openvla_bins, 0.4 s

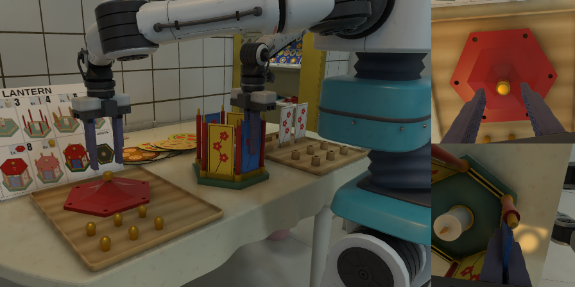R 99 15 970, -1 96 28, 66 22 -72, 3. L -274 45 862, -1 96 28, 70 -19 69, 56. Base. Camera 391, 1 -96 -28

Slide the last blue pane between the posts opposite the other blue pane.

128 136 131 128 128 128 1 128 128 128 128 128 128 111 128 128 128
